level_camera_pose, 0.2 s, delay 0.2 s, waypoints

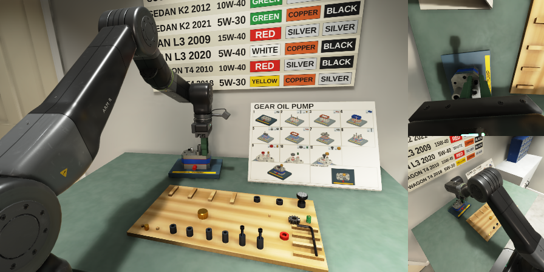R -12 315 862, 0 100 0, -17 0 -98, 15. Base. Camera 410, -1 28 96, 100 5 0
R497579466500600500483500402015 B500500500

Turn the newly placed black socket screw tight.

R497579467500600500545500411015
